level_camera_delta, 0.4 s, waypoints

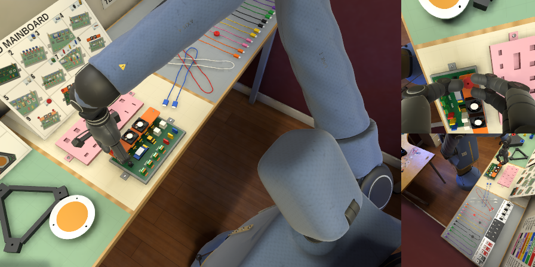R -235 800 420, 1 100 0, -67 1 74, 13, tips 0 -20 159, 15 14 160, -15 16 160. Base. Camera 1618, 2 85 52, 100 -3 0

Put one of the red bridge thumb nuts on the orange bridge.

R500505500500502500487t500505496i500497498m500493496 B500500500
